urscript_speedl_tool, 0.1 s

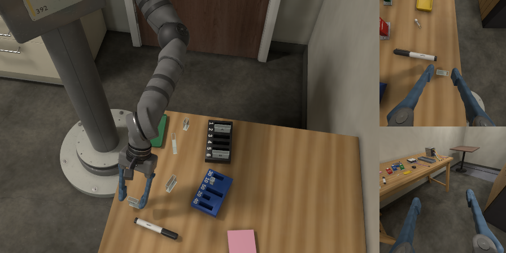R -786 904 413, 46 37 -81, -84 -13 -53, 124. L -178 1053 411, -18 87 -46, -93 0 36, 48. Camera 1103, -1 85 53, 100 1 0

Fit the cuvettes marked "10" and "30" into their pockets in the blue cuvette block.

speedl(in_tool([0.000, 0.000, 0.000, 0.00, 0.00, 0.00]), a=5) # right
rq_move(0) # right
speedl(in_tool([0.000, 0.000, 0.000, 0.00, 0.00, 0.00]), a=5) # left
rq_move(156) # left
